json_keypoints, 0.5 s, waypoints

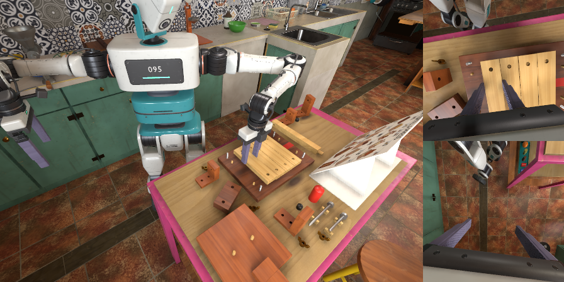R 341 -390 175, 0 0 -100, 92 40 0, 128. L 336 353 68, 0 0 -100, -50 87 0, 49. Base. Camera 882 137 678, -73 8 -68, 9 100 1
{"right": {"points": [340.7, -389.6, 294.6, 272.7, -419.3, 174.7, 408.5, -360.4, 174.5]}, "left": {"points": [336.7, 352.9, 187.9, 318.9, 382.6, 67.9, 353.4, 322.6, 67.9]}, "base": [0.0, 0.0, 0.000]}

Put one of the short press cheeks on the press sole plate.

{"right": {"points": [340.4, -389.4, 294.8, 272.5, -419.2, 174.9, 408.3, -360.2, 174.7]}, "left": {"points": [336.6, 351.8, 202.5, 316.1, 388.5, 82.5, 356.2, 314.5, 82.5]}}
